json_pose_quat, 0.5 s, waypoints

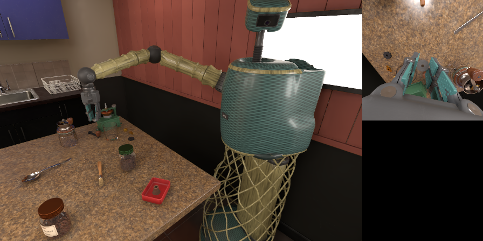R 875 -275 202, 1 0 -100, 96 -27 1, 27. Base. Camera 730 839 637, -29 -86 -41, -95 32 0
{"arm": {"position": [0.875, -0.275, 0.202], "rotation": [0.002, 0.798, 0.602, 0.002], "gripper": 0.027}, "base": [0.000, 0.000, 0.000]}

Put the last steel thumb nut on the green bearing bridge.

{"arm": {"position": [0.878, -0.401, 0.221], "rotation": [0.001, 0.482, 0.876, -0.001], "gripper": 0.000}}
